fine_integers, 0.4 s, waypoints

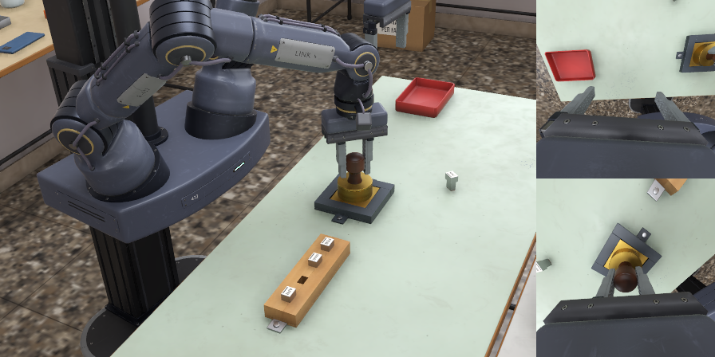R 460 71 72, 0 0 -100, -68 -74 0, 35. L 385 319 199, 0 0 -100, 0 -100 0, 110. Base. Camera 1064 -891 782, -55 64 -54, 79 61 -7
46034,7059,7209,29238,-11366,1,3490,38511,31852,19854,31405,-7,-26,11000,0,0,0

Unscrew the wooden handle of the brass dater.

45995,6936,7144,31283,2320,-12,2489,38508,31868,19843,31414,-4,-39,11000,-1,-2,1
